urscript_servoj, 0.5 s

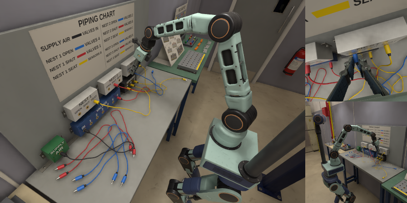R joints 22 28 5 87 8 42 -23, 645 -167 176, 41 0 -91, 0 -100 0, 13. Torso joints 327. Base. Camera 205 568 696, 27 -69 -67, -90 -43 8
servoj([0.3803, 0.4809, 0.0795, 1.5247, 0.1424, 0.7380, -0.4066])
rq_move(230)
set_torso([0.327])
set_base([0.000, 0.000, 0.0000])

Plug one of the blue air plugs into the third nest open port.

servoj([0.3725, 0.5034, 0.0803, 1.4943, 0.1421, 0.7260, -0.4012])
rq_move(254)
